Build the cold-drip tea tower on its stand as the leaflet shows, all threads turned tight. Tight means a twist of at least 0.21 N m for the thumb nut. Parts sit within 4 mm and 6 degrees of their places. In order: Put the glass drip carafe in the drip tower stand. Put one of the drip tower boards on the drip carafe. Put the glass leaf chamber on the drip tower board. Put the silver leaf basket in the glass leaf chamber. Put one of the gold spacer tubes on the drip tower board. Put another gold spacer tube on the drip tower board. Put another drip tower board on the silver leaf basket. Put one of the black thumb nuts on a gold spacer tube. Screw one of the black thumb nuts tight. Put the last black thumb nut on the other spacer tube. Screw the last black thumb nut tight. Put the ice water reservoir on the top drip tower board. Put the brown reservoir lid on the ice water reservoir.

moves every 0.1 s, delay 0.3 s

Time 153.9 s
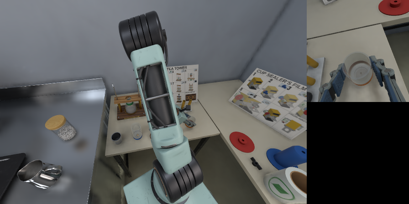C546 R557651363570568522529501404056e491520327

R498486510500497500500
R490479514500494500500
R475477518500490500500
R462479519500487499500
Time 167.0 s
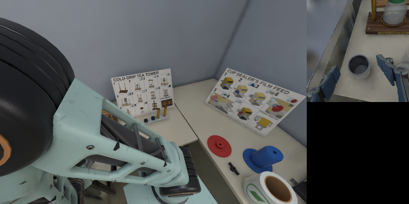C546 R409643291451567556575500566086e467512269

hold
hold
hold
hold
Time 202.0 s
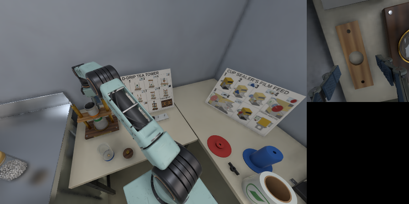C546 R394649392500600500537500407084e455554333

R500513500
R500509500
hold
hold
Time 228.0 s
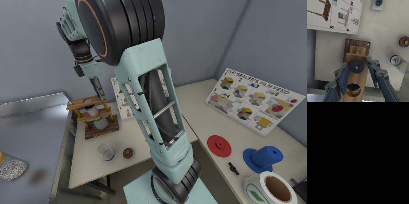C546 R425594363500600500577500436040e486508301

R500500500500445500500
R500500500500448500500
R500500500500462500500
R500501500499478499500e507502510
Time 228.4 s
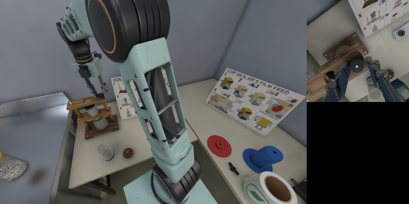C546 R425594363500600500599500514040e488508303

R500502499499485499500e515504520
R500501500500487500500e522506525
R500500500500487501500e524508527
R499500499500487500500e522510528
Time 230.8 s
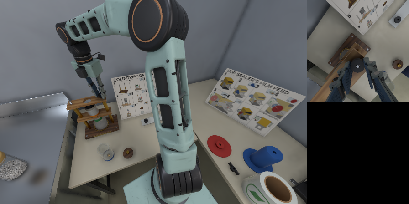C546 R425595363499600500593501464028e499511316

R503499499500555499500
R503499499500555499500
R503499499500556499500
R503499499500555499500
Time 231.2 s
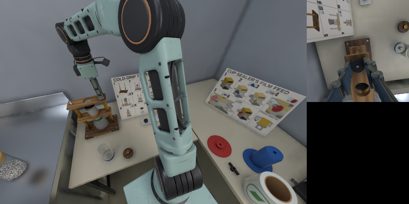C546 R425595363499600500535500406028e496509312

R503499498500555499500
R503499498500555499500
R503499498500556499500e498499496
R503499498500555499500
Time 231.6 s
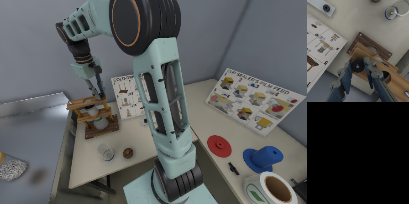C546 R425595363499600500455500411028e494509309

R503499497500555499500
R502499497500555499500
R502499497500555499500
R502499497500555500500
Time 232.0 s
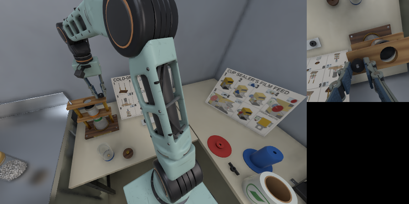C546 R425595364499600500403500474028e492508307

R501499497500555500500
R501499498500555499500
R501499498500555499500
R501499498500554500500
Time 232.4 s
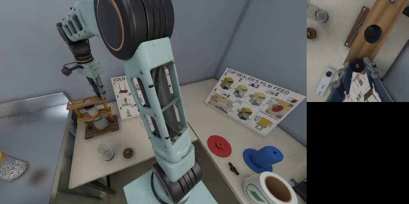C546 R425595364499600500416499554028e490508305

R501499498500555500500
R500499498500555500500
R500499499500553500500
R501499499500537500500
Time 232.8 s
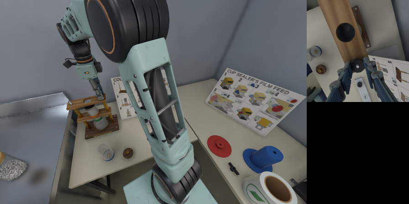C546 R425595363500600500483499599028e488508303

R501499499500522500500
R501500499500514499500
R501500500499513499500e487502490
R501500500499513500500e476503481
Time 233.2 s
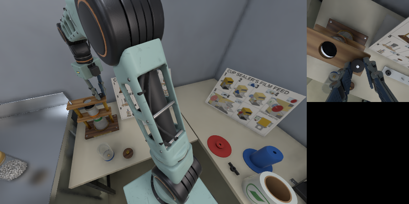C546 R425595363500600500553500585028e486508301

R501501500500513499500e473505478
R501500500500513499500e472508479
R502500500500513499500e471510479
R501499500500509500500e478509485
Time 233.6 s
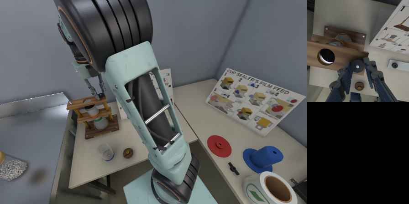C546 R425595363499600500570501572028e481508297

hold
hold
R501499500500500500513
R501499500500498500500
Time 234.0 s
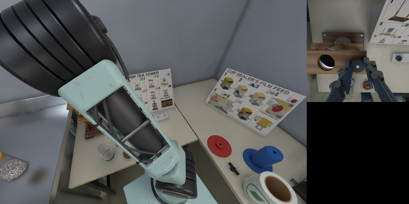C546 R425595363500600500581500558028e470512288

R501499500500492500500
R500500500500474500500
R500500501500455500500
R500500501500446500500
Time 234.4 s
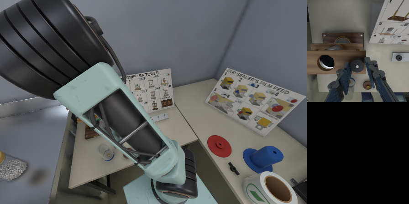C546 R425595363500600500581500559038e469512288

R500500500500445500500
R500500499500445500500
R501500500500446500500
R500500500500446500500
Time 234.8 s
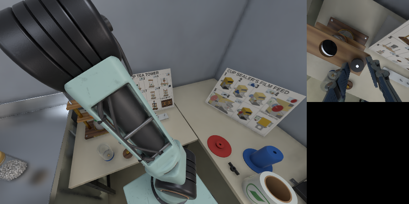C546 R425595363500600500536500593041e472511291

R500500500500444501500
R500500500499445501500
R500500500500445500500
R499500500500445500500
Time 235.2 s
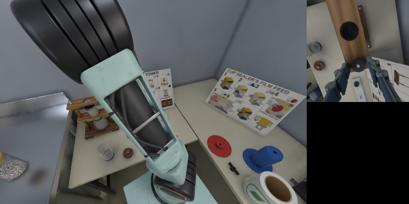C546 R425595363500600500455500589041e476509293

R500500499500445500500
R500500500500445500500
R500500500500444500500e502499503
R500500500499446500500
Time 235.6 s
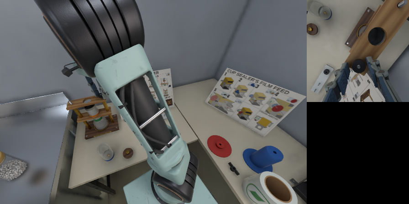C546 R425595363500600500403500526041e480508296

R500500500499445500500
R501500500500445500500
R500500500500445500500
R500500500500445500500
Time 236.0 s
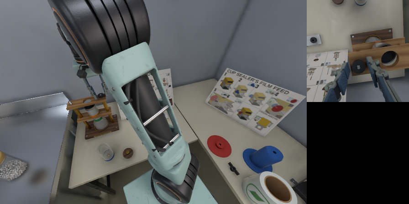C546 R425595363500600500416500446041e481508297

R500500500500445500500
R500500500500445500500
R500500500500446500500
R500500500499446500500
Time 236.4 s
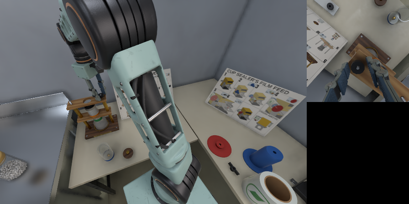C546 R425595363500600500483500401041e484508299

R500500500499445500500
R500500500500445500500
R500500500500445501500
R500500500500446501500
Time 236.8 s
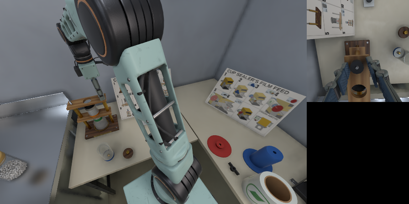C546 R425595363500600500562500422041e486508302

R500500500500445500500
R500500500500444500500e501500502
R500500500500448500500
R499500500500463500500
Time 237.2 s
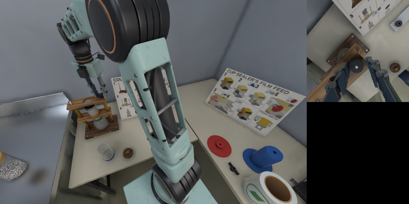C546 R425595363500600500600500493041e488508303

R500501500500478500500e508502511
R500501499499485500500e517504520
R501500500500486500500e522506526
R500500501500487500500e523508529
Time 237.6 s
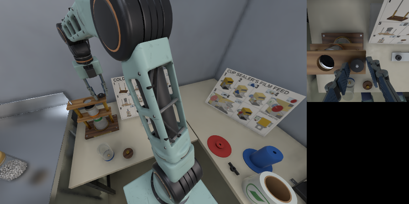C546 R425595363500600500579500561041e489508304

R499500499500487500500e521511530
R498500499500486500500e520514530
R499499499500487500500e518516529
R499499500499492500500
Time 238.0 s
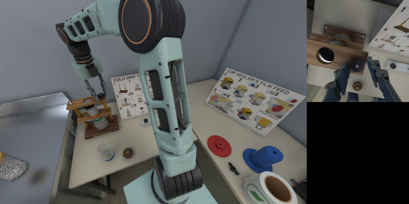C546 R426595363500600500564500577041e498510315

R499500500499497501500e505505508
R499500499
R501500500500500500500
R500500500500500500479
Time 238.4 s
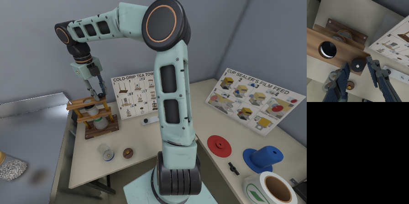C546 R425595363500600500550500587041e505516325

R499500500500502500500
R500500500500505500500
R500500499500522500500
R500500499500542500500
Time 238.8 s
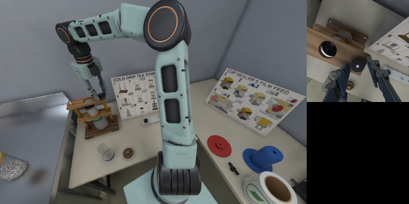C546 R425595363500600500549500587041e506516326

R500500499500553500500
R500500500501555500500
R501500500501555500500
R501500500500554500500
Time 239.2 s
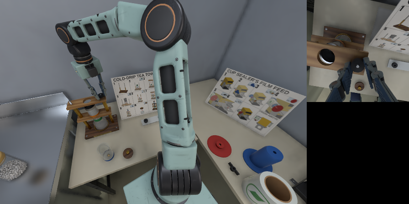C546 R425595363500600500576500565028e504514323

R501500500500554499500
R502500500500556499500
R502500500500556499500
R502500500500554499500
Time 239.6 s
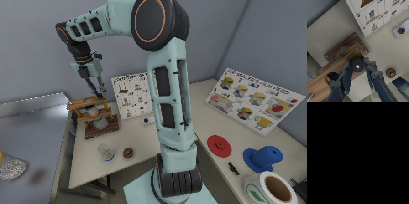C546 R425595363499600500599501489028e500511318

R503500500500555499500
R503500499500555499500
R503500499500555499500
R503500499500555499500
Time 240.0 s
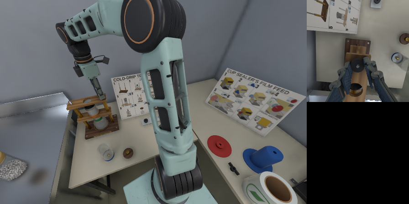C546 R425595363499600500558500418028e497510314

R503500499500555499500
R503500498500555499500e497499496
R503500498500555499500
R503500498500555499500
